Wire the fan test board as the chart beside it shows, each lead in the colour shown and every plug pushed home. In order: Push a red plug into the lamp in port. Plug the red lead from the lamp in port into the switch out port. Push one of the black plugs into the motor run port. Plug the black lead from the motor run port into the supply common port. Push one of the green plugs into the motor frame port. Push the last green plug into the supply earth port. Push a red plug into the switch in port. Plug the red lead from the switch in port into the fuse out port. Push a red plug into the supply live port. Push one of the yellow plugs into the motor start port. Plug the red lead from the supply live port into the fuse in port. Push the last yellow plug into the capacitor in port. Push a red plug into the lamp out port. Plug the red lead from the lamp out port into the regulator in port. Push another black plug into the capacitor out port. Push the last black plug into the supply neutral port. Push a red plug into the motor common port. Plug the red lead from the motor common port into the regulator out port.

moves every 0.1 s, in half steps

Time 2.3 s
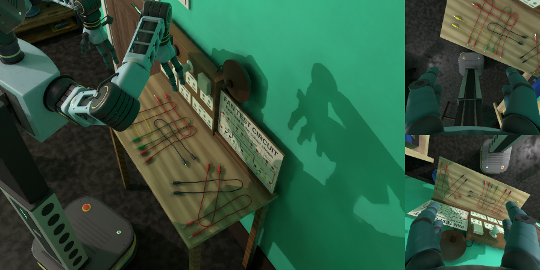C551 R475710479500600500419500559112t519434631i519566631m481566631r481434631e454670408 L412737535500600500581500441112t519566631i519434631m481434631r481566631e349696577

R496498499 L496500499
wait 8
L494500503t500499500i500501500m500501500r500499500
L476512515t500488500i500512500m500512500r500488500
L460522528
L460522526t500489500i500511500m500511500r500489500
L473514517t500489500i500511500m500511500r500489500
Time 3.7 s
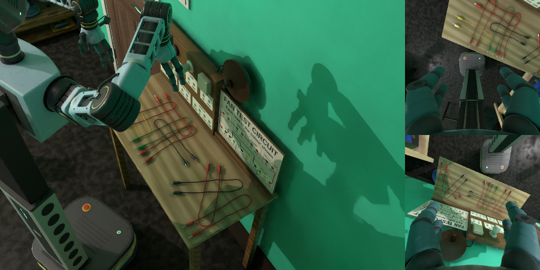C551 R475710479500600500419500559112t519434631i519566631m481566631r481434631e454670408 L408740539500600500581500441093t519554631i519445631m481445631r481555631e344697579

Lt500489497i500511499m500511499r500489499
Lt500489493i500511495m500511495r500489495
Lt500486486i500511489m500511489r500489489
Lt500484483i500517482m500517482r500483482
Lt500487486i500515484m500515484r500485484
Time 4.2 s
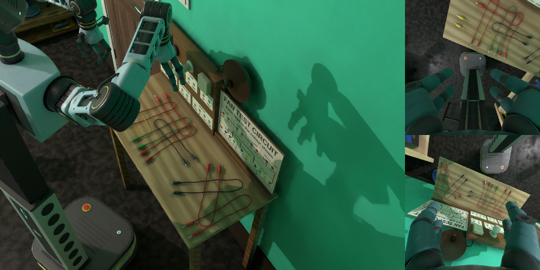C551 R475710479500600500419500559112t519434631i519566631m481566631r481434631e454670408 L407741539500600500581500441055t519533619i519463622m481463622r481538622e343698580

Lt500491491i500511488m500511488r500489488
L492498501t500492495i500509492m500509492r500491492
Lt500497498i500508496m500508496r500492496
Lt500497499i500502498m500502498r500498498
Lt500497500i500504499m500504499r500496499
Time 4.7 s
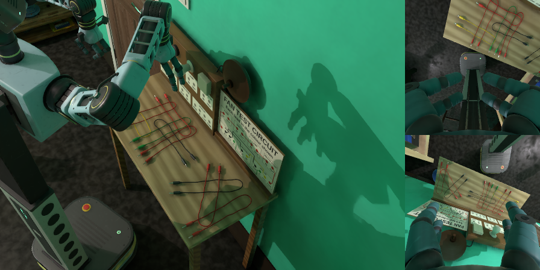C551 R475710479500600500419500559112t519434631i519566631m481566631r481434631e454670408 L407740540500600500581500441029t519522609i519477609m481477609r481523609e343698580

Lt500498499i500503498m500503498r500497498
Lt500498500i500503500m500503500r500497500
Lt500497499i500505498m500505498r500495498
R496502499 L496502499t500500501i500500501m500500501r500500501
R496512499e500512502 L496512499e500512500
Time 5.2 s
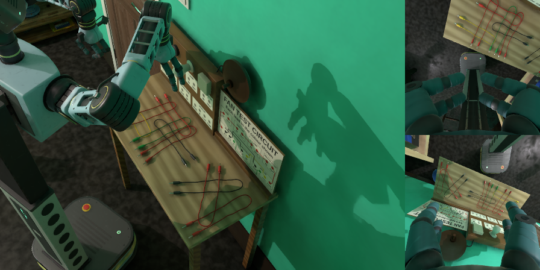C551 R475710479500600500419500559112t519434631i519566631m481566631r481434631e454670408 L407741540500600500581500441022t519519609i519481608m481481608r481519608e343698580

R496528499e500528502 L496528499e500530500
R498546500e502544502 L496546499e500546500
R498560500e504554499 L496560501e500556502
R498562500e502556500 L498562500e500558500
R496560499e502558500 L498562500e500558500
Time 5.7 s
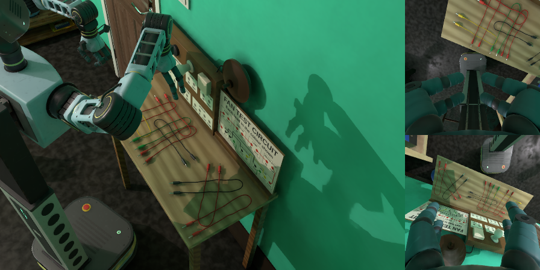C551 R475720480500600500419500559112t519434631i519566631m481566631r481434631e454679408 L407751540500600500581500441024t519520610i519480609m481480609r481520609e343706580

R496558499e500556500 L496558499e500558500
R496554499e500556502 L496554499e500556500
R496554499e500556502 L496556499e500558500
R496554499e500556502 L496554499e500558500
R496552499e500556502 L498554498e500556500
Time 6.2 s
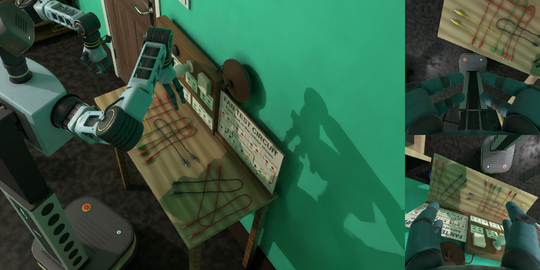C551 R475732479500600500419500559112t519434631i519566631m481566631r481434631e454690407 L406762540500600500581500441024t519520610i519480609m481480609r481520609e343718580

R496546499e499552504 L498546498e502552500
R496530499e499540504 L498532498e502540498
hold
hold
hold
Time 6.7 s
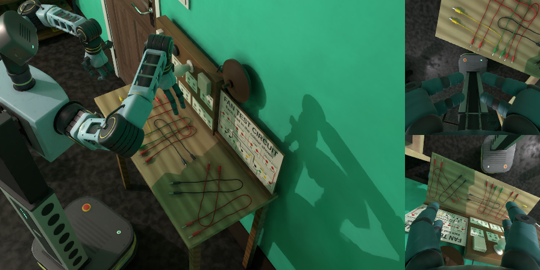C551 R475737479500600500419500559112t519434631i519566631m481566631r481434631e454697408 L406767540500600500581500441024t519520610i519480609m481480609r481520609e343725580

hold
R498500500
L497502496498500498500
L498504488489498498500
L499508474475498497500
L500512457460494495500
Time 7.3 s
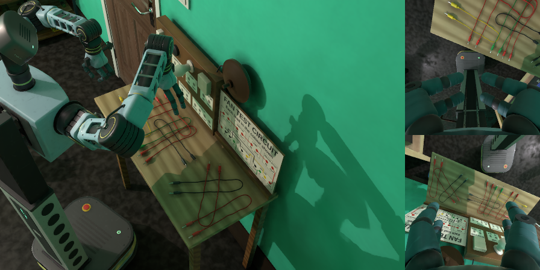C551 R475737480500600500419500559112t519434631i519566631m481566631r481434631e454697408 L407768537501600492581495442024t519520610i519480609m481480609r481520609e342726580

R496500499 L501512441444492494500
L505506428429486491500
L508494421413480490500
L514476420398472488500e449590511
L521456429386462489500
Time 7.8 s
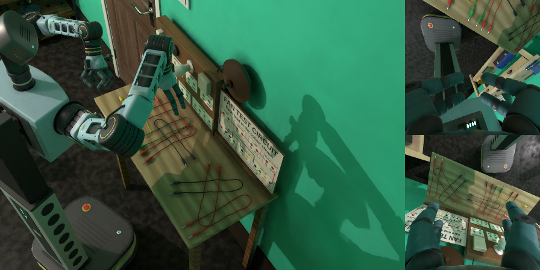C551 R475737479500600500419500559112t519434631i519566631m481566631r481434631e454698408 L409767521510581443586464464025t519520610i519480609m481480609r481520609e337740583

L530436452376450490500
L540422486369438496500
L549418534362424501500
L553428588357412508500
L552456647357400516500e381604451
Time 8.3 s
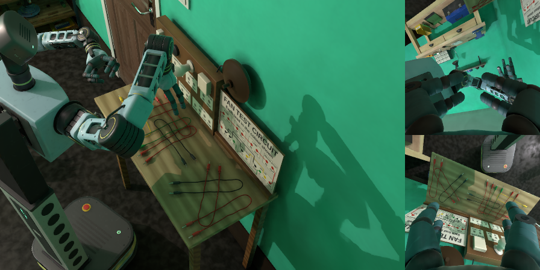C551 R475737480500600500419500559112t519434631i519566631m481566631r481434631e454698408 L419751522548510413585468543025t519520610i519480609m481480609r481520609e321762581

L541500700357392529500e373590440
L520560740359384542500e369572431
L490604766355382551500e370556422
L457602762345388553500e382540422
L433566730335404543500
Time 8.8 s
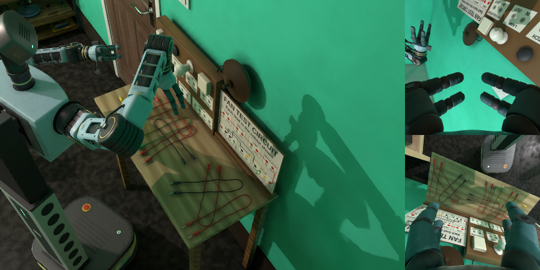C551 R475737480500600500419500559112t519434631i519566631m481566631r481434631e454698408 L422760572596478485525558577025t519520610i519480609m481480609r481520609e296775569

L420534682333422533500e430522440
L413536636341434530500e449520446
L410568594359444540500e463522452
L405606558382454556500e473524454
L394632530408466572500e480524459
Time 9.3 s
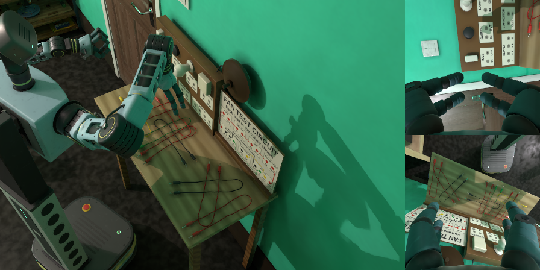C551 R475737480500600500419500559112t519434631i519566631m481566631r481434631e454698408 L405774599592521533480598494025t519520610i519480609m481480609r481520609e284778559

L379648508431476586500e484518466
L361652497450486595500e485512472
L344648492464494600500e486506478
L333634488470500599500e487502484
L330614483471504595500e488498488
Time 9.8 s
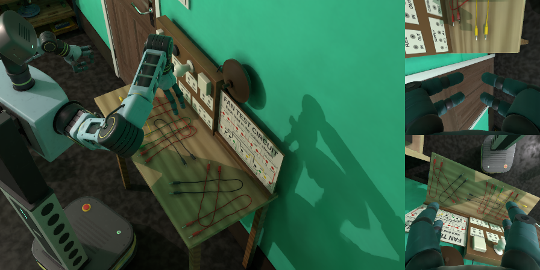C551 R475737480500600500419500559112t519434631i519566631m481566631r481434631e454698408 L376804599556579525429561466025t519520610i519480609m481480609r481520609e279780553

L335590476471508587500e490496492
L346566472472510578500e493496493
L362546469472510568500e493496497
L382530469474508558500e496496499
L405518471478506547500e496498501
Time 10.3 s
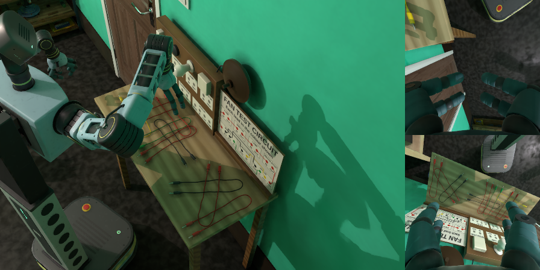C551 R475737480500600500419500559112t519434631i519566631m481566631r481434631e454697408 L347816594514599507408515465025t519520610i519480609m481480609r481520609e277779551

L426510475482506536500e498498500
L450506483486504525500e498500500
L470502489
hold
hold
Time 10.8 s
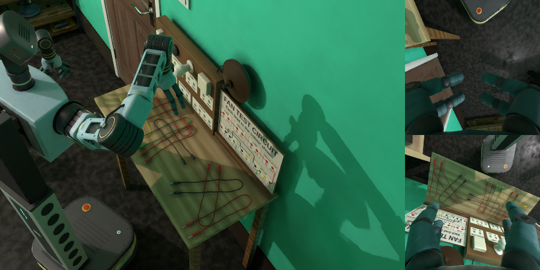C551 R475737480500600500419500559112t519434631i519566631m481566631r481434631e454697408 L339818591500600500406500466025t519520610i519480609m481480609r481520609e276779550

hold
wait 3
L502498498
hold
L501500496
hold
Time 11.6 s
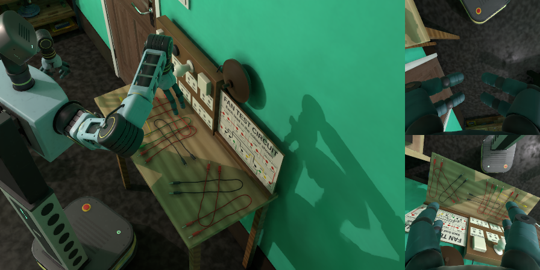C551 R475737480500600500419500559112t519434631i519566631m481566631r481434631e454697408 L339817591500600500406500466025t519520610i519480609m481480609r481520609e276779551

hold
hold
hold
B501498495
B504494485
L502498498 B508488471
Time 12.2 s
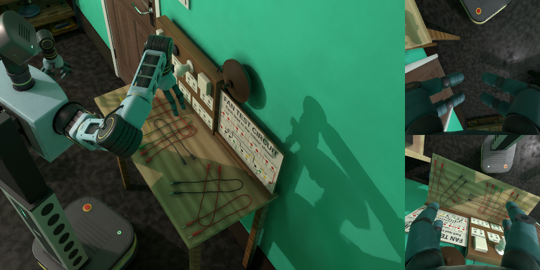C551 R476737478500600500420500560112t519434631i519566631m481566631r481434631e454697406 L342818591500600500405500468025t519520610i519480609m481480609r481520609e279779552

B511482457
B514477445
B516474436
L502498498 B517471430
B517469427
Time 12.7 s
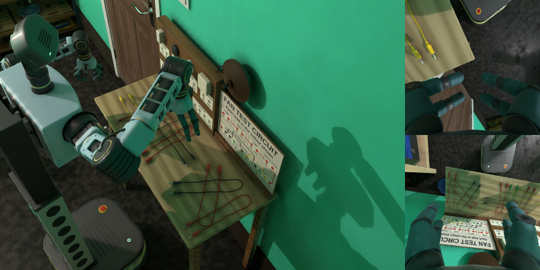C551 R490737451500600500434500575112t519434631i519566631m481566631r481434631e454697385 L383818590500600500401500489025t519520610i519480609m481480609r481520609e313779564

B518469426
B517470427
B516472432
B515475440
B513479451
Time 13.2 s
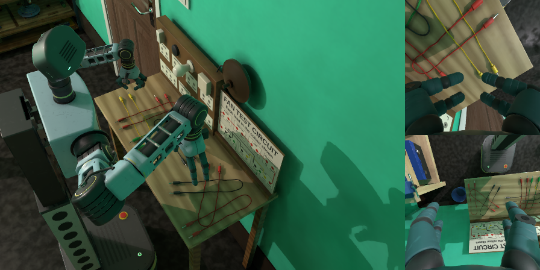C551 R499737413500600500456500590112t519434631i519566631m481566631r481434631e447698360 L432817575500600500401500515025t519520610i519480609m481480609r481520609e357779570

B509485463
B506491476
hold
hold
hold
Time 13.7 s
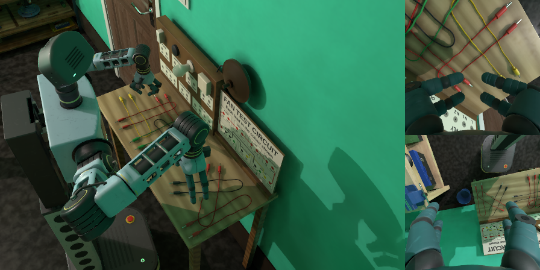C551 R499737402500600500463500593112t519434631i519566631m481566631r481434631e443697353 L445818569500600500403500522025t519520610i519480609m481480609r481520609e370779569

hold
hold
hold
hold
hold
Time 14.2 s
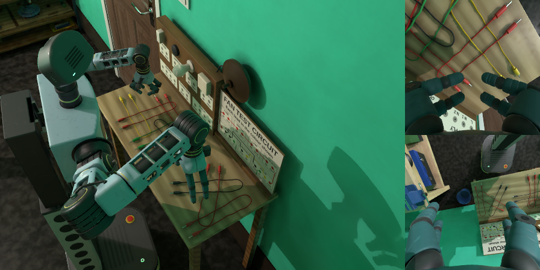C551 R500737402500600500463500593112t519434631i519566631m481566631r481434631e444697353 L445818569500600500402500522025t519520610i519480609m481480609r481520609e370779569

hold
L507510503498490500500e505494507
L517524505496478501500e512490512
L535550512494456501500e527494515
L550572517492438499500e541516501
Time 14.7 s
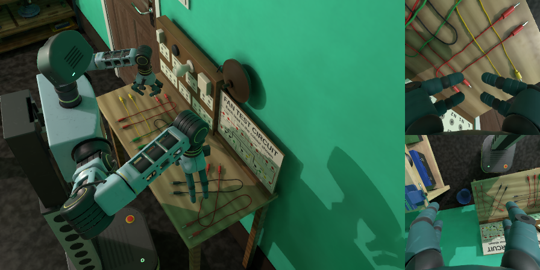C551 R499737403500600500463500593112t519434631i519566631m481566631r481434631e444697353 L447821570499600498401499512025t519520610i519480609m481480609r481520609e372778570

L560588526489426498500
L562594527489424496500
L547584526493436495500
L532568520495454497500
L515544516499474496500
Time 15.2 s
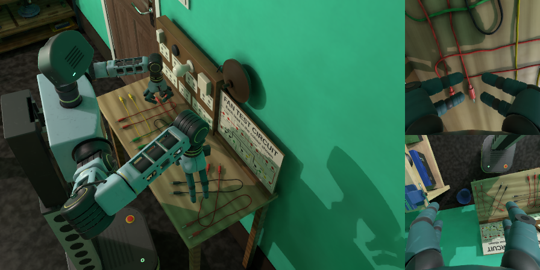C551 R500737403500600500463500593112t519434631i519566631m481566631r481434631e443698353 L458838575502600492406499467025t519520610i519480609m481480609r481520609e382786566

L504526511
L499514506
hold
hold
hold
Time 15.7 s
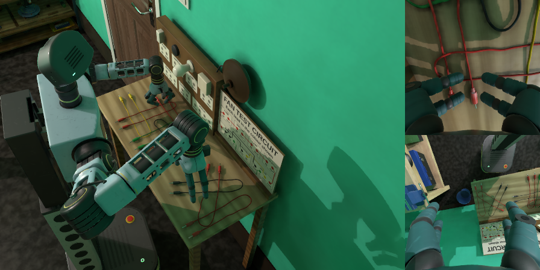C551 R499737403500600500463500593112t519434631i519566631m481566631r481434631e443698353 L459842576503600492408500462025t519520610i519480609m481480609r481520609e382787565

hold
L500506500500490500500t500496500i500504500m500504500r500496500
L500514500500480500500t500496498i500506497m500506497r500494497
L502522500500476500500t500496500i500504500m500504500r500496500
L502528500500478500500t500496497i500506496m500506496r500494496
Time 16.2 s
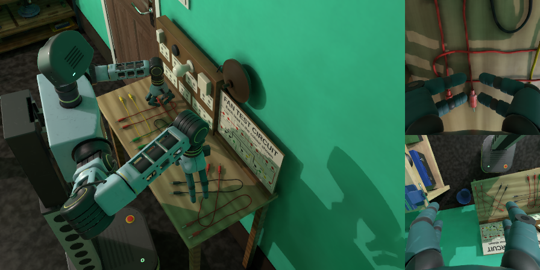C551 R499737403500600500463500593112t519434631i519566631m481566631r481434631e443698353 L459844576504600492412500453016t519516609i519484608m481484608r481516608e382788564

L500524498t500499500i500500501m500500501r500500501
L498520500500492500500
hold
Lt500501501
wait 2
L500502498
L500504498
hold
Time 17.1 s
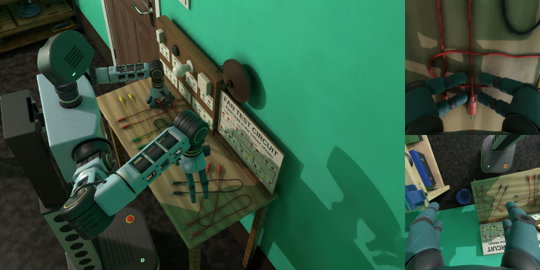C551 R499737403500600500463500593112t519434631i519566631m481566631r481434631e443698353 L459847576504600493414500449016t519516609i519484609m481485608r481516608e383789563

Lm500499501r500501501
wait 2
L498502500t500495500i500505500m500504501r500496501
L496502503
Lt500495500i500505500m500504501r500496501
Lt500495500i500505500m500504501r500496501
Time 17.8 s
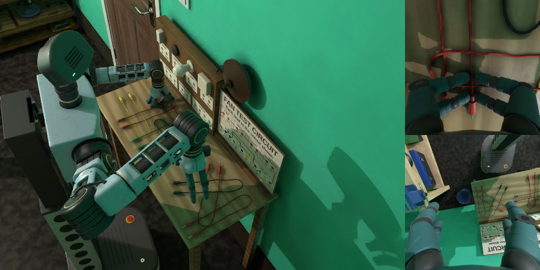C551 R500737402500600500463500593112t519434631i519566631m481566631r481434631e444697353 L459847577504600493414500449006t519511609i519489609m481489608r481512608e383789563

Lt500495500i500505500m500504501r500496501
Lt500495500i500505500m500504501r500496501
Lt500496500i500505500m500499500r500501500
Lt500499499i500502499m500503499r500497499
Lt500497498i500504497m500505497r500495497
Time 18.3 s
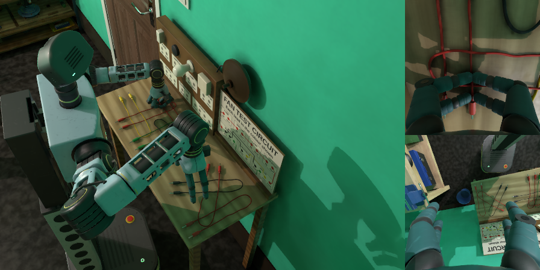C551 R500737402500600500463500593112t519434631i519566631m481566631r481434631e444698353 L459847577504600493414500449000t519506609i519493610m481491609r481509609e383789563

hold
Lm500505498
Lt500498498
hold
hold
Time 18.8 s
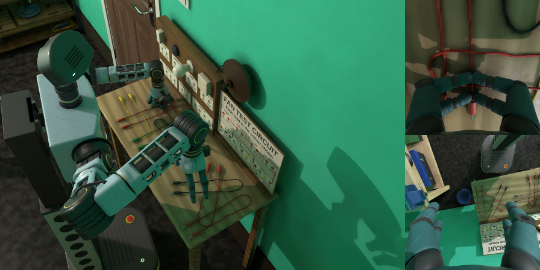C551 R500737402500600500463500593112t519434631i519566631m481566631r481434631e444698353 L459847577504600493414500449000t519506609i519494609m481491609r481509608e383789563

L498500500
L498494500
L498482498502502498500
L499468496503504495500
L502452489508514488500
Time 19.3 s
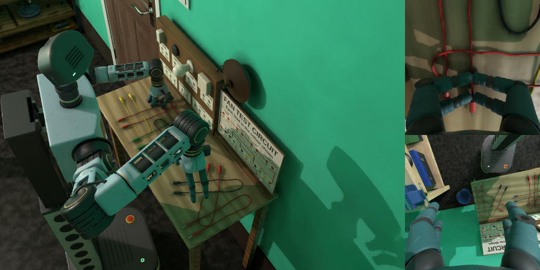C551 R500737403500600500463500593112t519434631i519566631m481566631r481434631e443698353 L459844577506600494413502450000t519506609i519494609m481492609r481508609e382789563

L503442483512524479500
L507434474516540466500
L510430468520554454500
L513430461520564443500
L514428457519570436500
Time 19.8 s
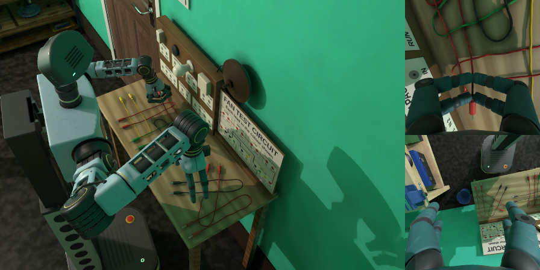C551 R499737403500600500463500593112t519434631i519566631m481566631r481434631e443698353 L462831571532595499407531481000t519506609i519494609m481492609r481508609e370784565

L514428455512574431500
L514426457505576428500e419478470
L515426459497576427500e439488469
L515426463488576427500e466504470
L514428467481574428500e495520474
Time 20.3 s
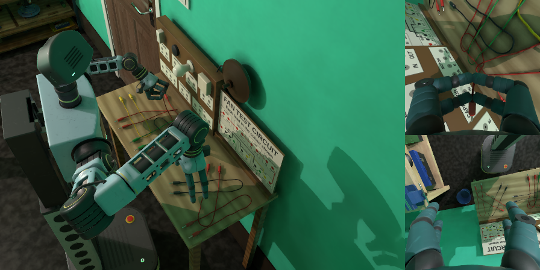C551 R499737403500600500463500593112t519434631i519566631m481566631r481434631e444697353 L466816561565570471434572524000t519506609i519494609m481492609r481508609e355780561

L515426469473574430500e527536483
L520428474468572435500
L525434481467566443500
L533444490469554455500
L537458501476540468500
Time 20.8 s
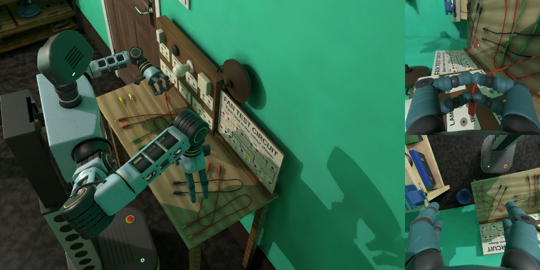C551 R500737403500600500463500593112t519434631i519566631m481566631r481434631e444697353 L470803556563533430479594525000t519506609i519494609m481492609r481508609e365787560

L536472510484524481500
L531486515
L523494514
L514498510500502500500
L507498507
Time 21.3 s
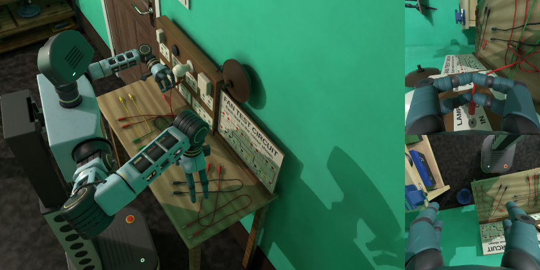C551 R499737403500600500463500593112t519434631i519566631m481566631r481434631e443697353 L476801558558526423486597522000t519506609i519494609m481492609r481508609e377788563

hold
hold
hold
hold
hold
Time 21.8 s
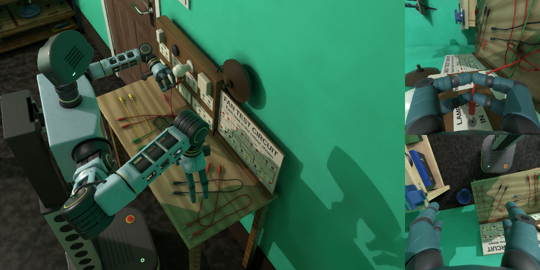C551 R499737403500600500463500593112t519434631i519566631m481566631r481434631e443697353 L476801559558526423486597522000t519506609i519494609m481492609r481508609e377788563

L502500500498502500500
L505500503498504502500
L512500508497508505500
L514498512495512507500
L516498511495512507500
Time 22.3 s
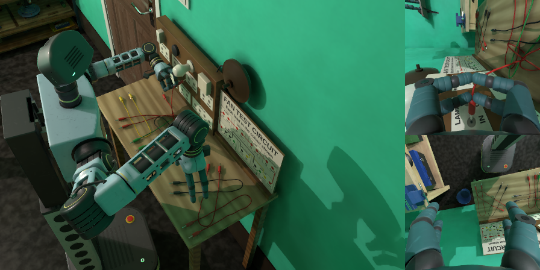C551 R499737403500600500463500593112t519434631i519566631m481566631r481434631e443697353 L478801560554526420484597521000t519506609i519494609m481492609r481508609e382787565

L517498513497508507500
L517498513
L517498513500498500500
L515496514502492498500
L513496516502486498500
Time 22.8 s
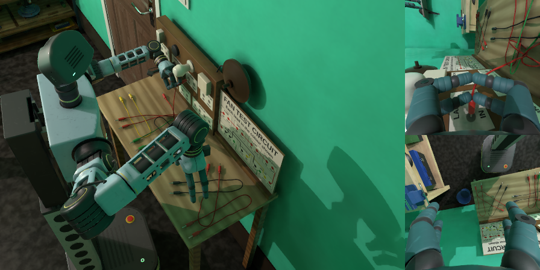C551 R499737403500600500463500593112t519434631i519566631m481566631r481434631e443698353 L482801563553526419483597520000t519506609i519494609m481492609r481508609e388786566

L513496518502486498500
L518498519502488498500
L517498517
L517498513
hold
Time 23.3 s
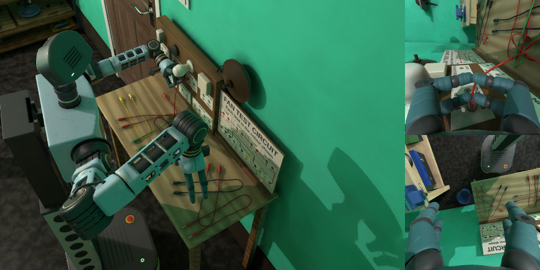C551 R499737402500600500463500593112t519434631i519566631m481566631r481434631e444697353 L484800565558526423483597520000t519506609i519494609m481492609r481508609e388786566

hold
hold
L505500505
hold
hold
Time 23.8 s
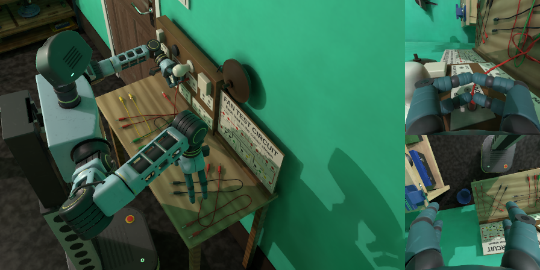C551 R499737402500600500463500593112t519434631i519566631m481566631r481434631e444697353 L485800565558526423483597520000t519506609i519494609m481492609r481508609e389786566

Lt500499499i500502498m500503497r500497498
L503500504t500503500i500498499m500499499r500501499
L500500502t500508500i500493500m500495499r500505500
L498500500t500508500i500492500m500493500r500507500
L491500496i500493501m500493501r500506501
L484500491r500505501
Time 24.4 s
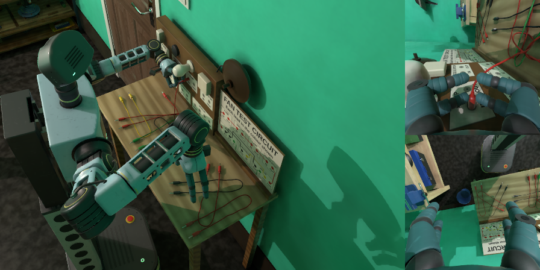C551 R500737403500600500463500593112t519434631i519566631m481566631r481434631e444697353 L485800566558526423483597520011t519514609i519487609m481486609r481514609e388786566

L473496489m500498500r500502500
L468496490r500500501
L458498494502500502500m500501500r500499500e460494501
L451504501507502505500e454486506
L440516507519504515500
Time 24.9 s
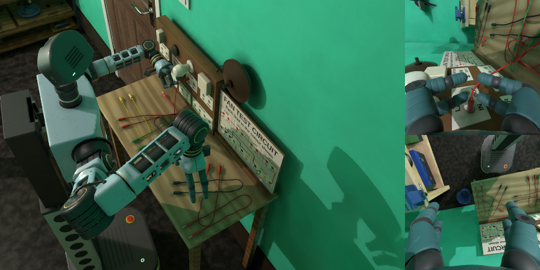C551 R499737403500600500463500593112t519434631i519566631m481566631r481434631e443697353 L478800564558528424482596521013t519515609i519485609m481485609r481515609e381786566

L434530514531506527500
L431544523548508540500
L432552531562512551500
L441552542574514558500
L448548548580516560500
